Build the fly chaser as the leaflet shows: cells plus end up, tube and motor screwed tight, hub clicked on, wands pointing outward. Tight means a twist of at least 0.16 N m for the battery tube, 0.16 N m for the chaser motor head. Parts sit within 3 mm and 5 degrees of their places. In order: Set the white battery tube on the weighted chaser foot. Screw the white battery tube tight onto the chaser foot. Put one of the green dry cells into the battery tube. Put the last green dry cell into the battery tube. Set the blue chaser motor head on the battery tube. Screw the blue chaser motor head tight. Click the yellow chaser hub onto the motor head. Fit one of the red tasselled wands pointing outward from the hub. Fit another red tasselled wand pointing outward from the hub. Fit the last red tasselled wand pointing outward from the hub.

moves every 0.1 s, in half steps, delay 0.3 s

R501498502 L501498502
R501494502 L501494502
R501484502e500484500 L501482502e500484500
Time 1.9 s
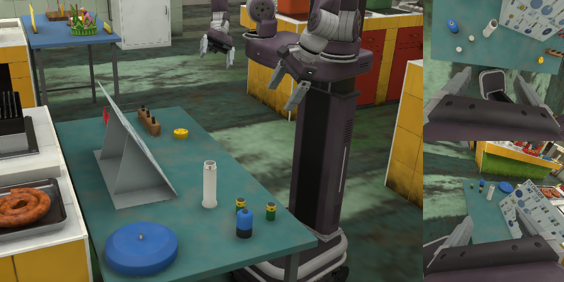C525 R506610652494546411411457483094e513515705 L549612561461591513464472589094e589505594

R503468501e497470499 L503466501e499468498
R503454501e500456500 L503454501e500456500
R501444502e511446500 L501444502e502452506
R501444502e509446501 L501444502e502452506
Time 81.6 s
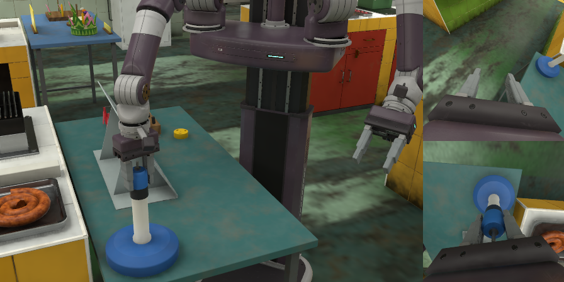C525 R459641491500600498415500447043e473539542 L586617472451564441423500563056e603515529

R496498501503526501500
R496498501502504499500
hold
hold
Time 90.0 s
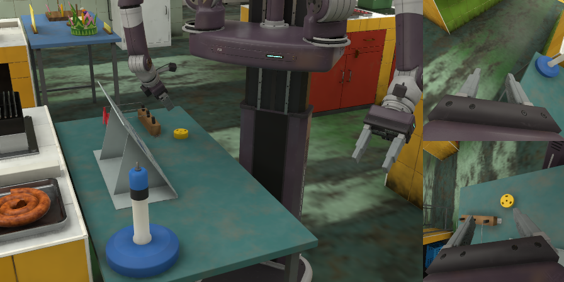C525 R457651664526577558554539425084e442538630 L586617472451564441423500563056e603516529

R548568525487484460500
R536550517489488470500
R520526508494492483500
R507510502
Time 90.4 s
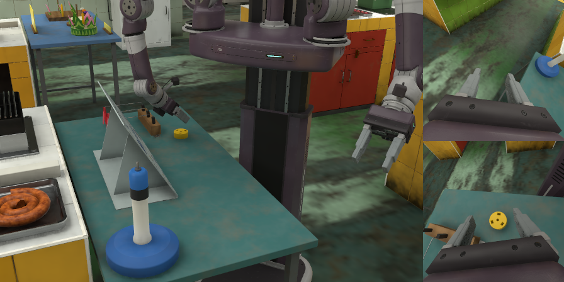C525 R469669673543568559571514431084e440561640 L586617472451564441423500563056e603516529

hold
hold
hold
hold
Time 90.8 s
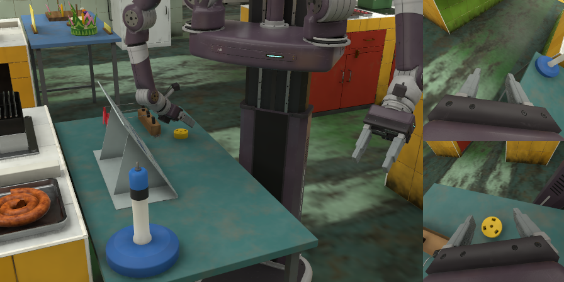C525 R473676675550564558576500435084e442570643 L586617472452564441423500563056e603516529

hold
hold
hold
R501500497
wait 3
R491524505
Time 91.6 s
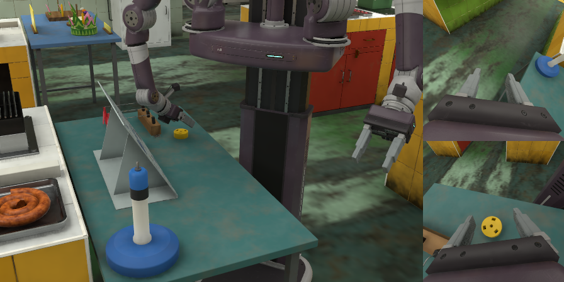C525 R473676675549565558576500435084e442570643 L586617472452564441423500563056e603516529

R483550511
R489560510
R499552509
R506532504
hold
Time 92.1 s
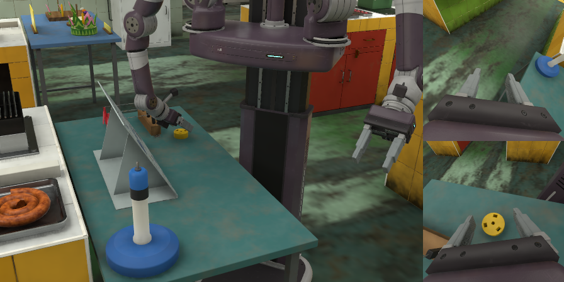C525 R471683676550564558576500435084e442576643 L586617472452564441423500563056e603516529

hold
R500498500498500501460
R500500500498500501460
R500500500500500500460
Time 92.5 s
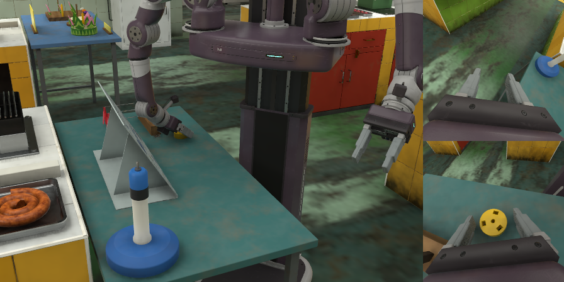C525 R472688677550564558576500435084e444583643 L586617472452564441423500563056e603516529

R500500500500500500490
R500500500500500500490
R500500500501500502490
hold
hold
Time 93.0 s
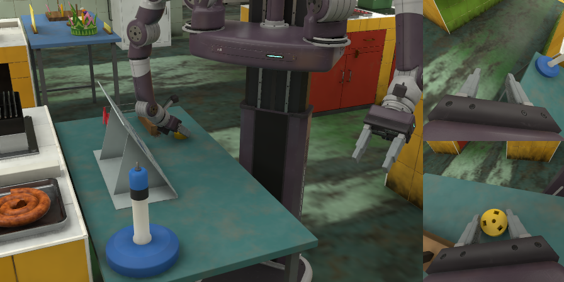C525 R472688677550565558576499435055e444583643 L586617472452564441423500563056e603516529

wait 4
R498466501
R496430500500498500500
R485404493500490500500
R473396484501482497500
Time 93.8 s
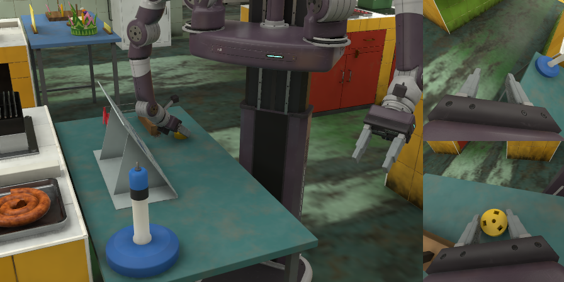C525 R472688677549565558576500435055e444583643 L586617472452564441423500563056e603516529

R454398474501474497500
R441404466501466497500
R434410460501460497500
R433412457501458497500
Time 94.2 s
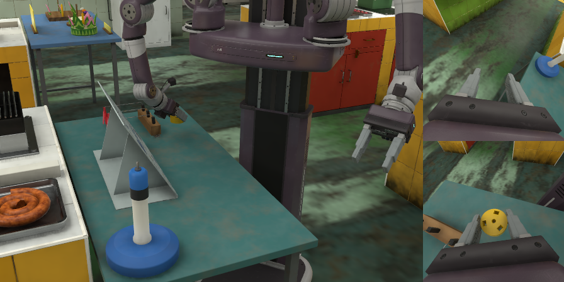C525 R469671675544566561581501441055e440565641 L586617472452564441423500563056e603516529

R433416452502456499500
R435420445500454500500
R434426437500452500500
R434430431502450499500
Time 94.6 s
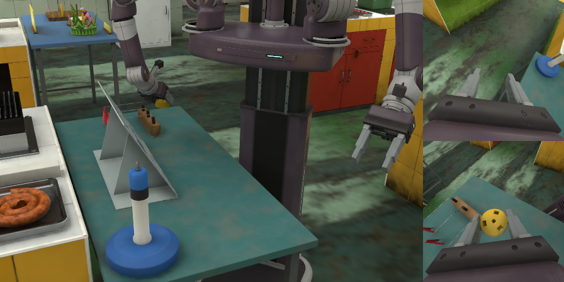C525 R454650666524565572595500469055e435546627 L586617472452565441423500563056e603516529

R437434423502448499500
R441438415499446498500
R445444409500446500500
R450450403500444500500
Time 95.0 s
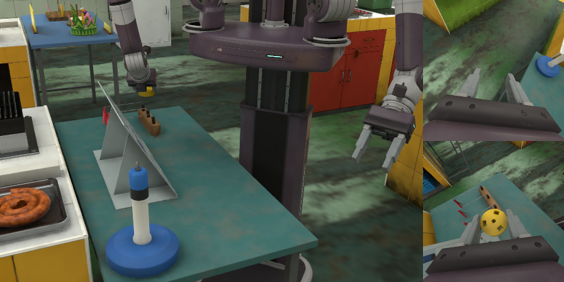C525 R442637654501565576600500498055e438531609 L586617472452565441423500563056e603516529

R455456395500442500500
R462462390500442500500
R469468388500442500500
R476472383500442500500
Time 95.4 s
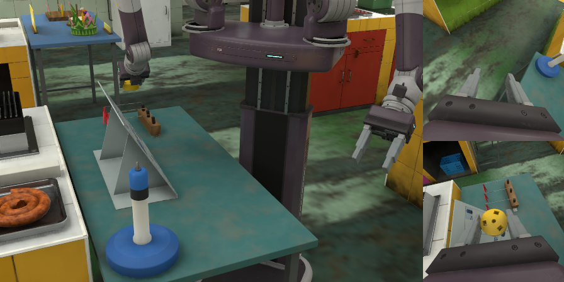C525 R430624632469565569591500541055e446519593 L586617472452565441423500563056e603516529

R486476380499442498500
R493482377497442499500
R502486378498444501500
R508488378498446501500
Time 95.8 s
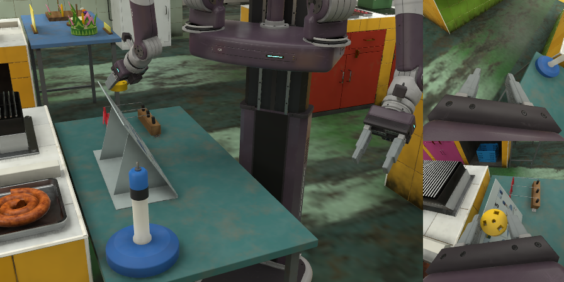C525 R425618611446564555571500570055e457513581 L586617472452565441423500563056e603516529

R515492377499446498500
R523494378499448498500
R531498382498450501500
R537498382498450501500
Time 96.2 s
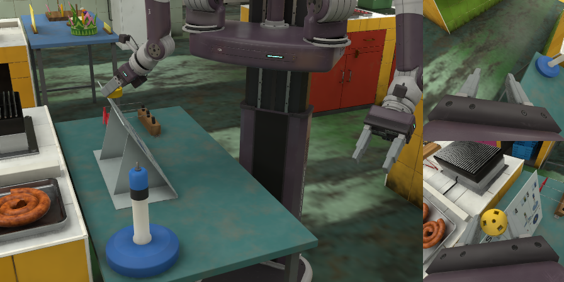C525 R425615583428564526534500594055e469510573 L586617472452565441423500563056e603516529

R544500383497450499500
R550502388499454498500
R556504392499456498500
R563506394499456498500
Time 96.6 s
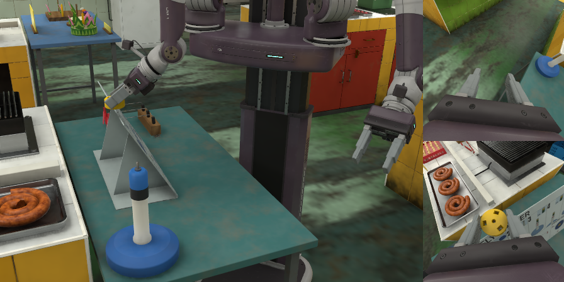C525 R432614558423564500500499600055e478509568 L586617472452565441423500563056e603516529

R568506396497458499500
R572506399497460499500
R575506402499462498500
R575506404499462498500
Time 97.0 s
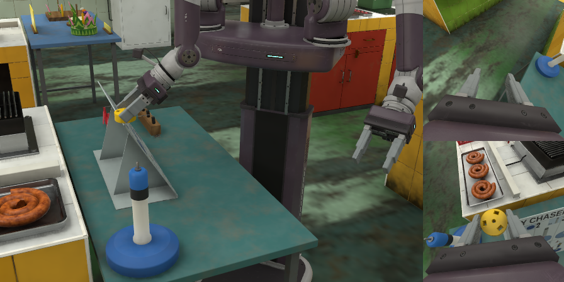C525 R444616536427565477470499595054e487511564 L586617472452565441423500563056e603515529

R575506408497464499500
R571506416497466499500
R559506434499472498500
R544502452500480500500
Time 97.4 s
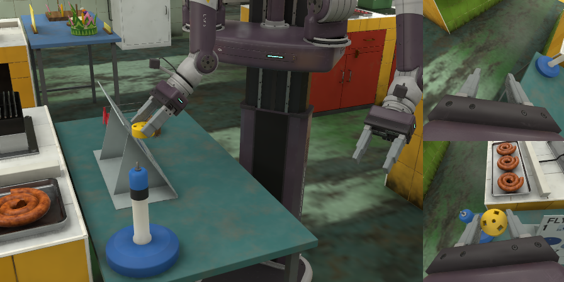C525 R459617515435565459446500584054e495514560 L586617472452565441423500563056e603515529

R525500474500488500500
hold
hold
hold
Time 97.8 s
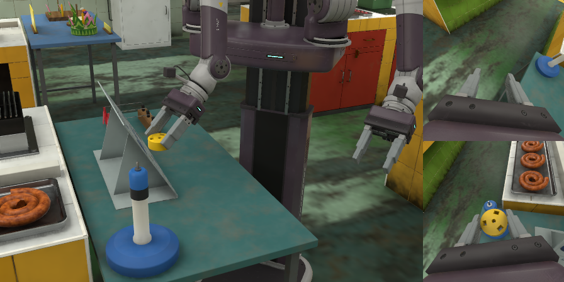C525 R470618503443564449433499574054e500517557 L586617472452565441423500563056e603515530

hold
hold
hold
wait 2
R498498505
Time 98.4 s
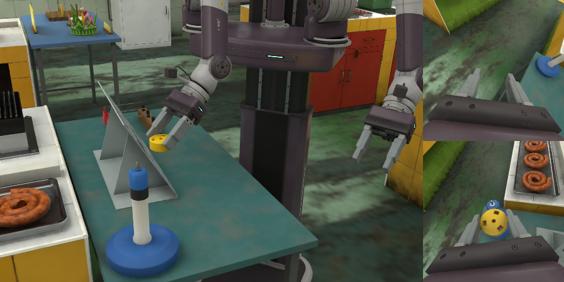C525 R471618502444565448432500573054e500517557 L586617472451564441423500563056e603515529

hold
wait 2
R481498484
R462498465
R449500455497500499500
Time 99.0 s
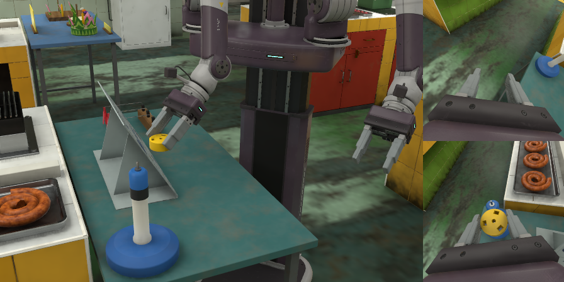C525 R471618502444565448432500573054e500517557 L586617472451565441423500563056e603515530

R449500455
R460506466
R473512478
R486516492
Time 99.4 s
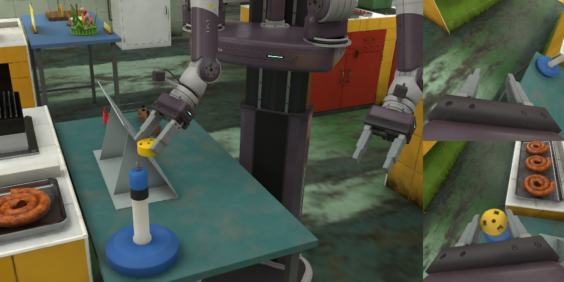C525 R463618495444564448432500574054e496519554 L586617472451565441423500563056e603515529

R496516500
R499516503
R500518504
R500522506
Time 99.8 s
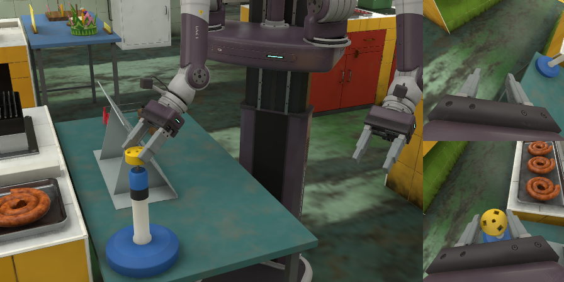C525 R458621490444564448432500574054e492523552 L586617472452565441423500563056e603515530

R500522506
R500522506
R500520506
hold
